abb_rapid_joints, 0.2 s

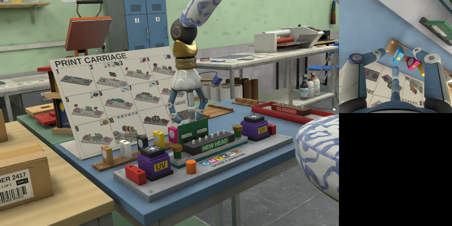R joints -12 41 3 93 -3 47 -74, 551 125 47, 0 0 -100, 0 100 0, 52, tips 0 -34 146, 29 17 146, -29 17 147. Torso joints 517. Base. Camera -181 703 304, 80 -55 -24, -59 -81 -8
MoveAbsJ [-11.8,40.6,3.3,92.8,-2.7,46.7,-73.9], vmax, fine, tool0;
g_MoveTo 51.8;
Set_thumb [0.0,-34.1,146.3];
Set_index [29.0,16.8,146.2];
Set_middle [-29.4,17.2,146.6];
Set_torso [517.3];
Set_base [0.0,0.0,0.0];

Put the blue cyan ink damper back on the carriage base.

MoveAbsJ [-11.9,42.1,3.3,92.9,-2.9,45.1,-73.8], vmax, fine, tool0;
g_MoveTo 51.6;
Set_thumb [0.0,-33.5,146.3];
Set_index [29.0,16.9,146.1];
Set_middle [-29.5,17.2,146.6];
Set_base [-0.1,0.1,0.0];
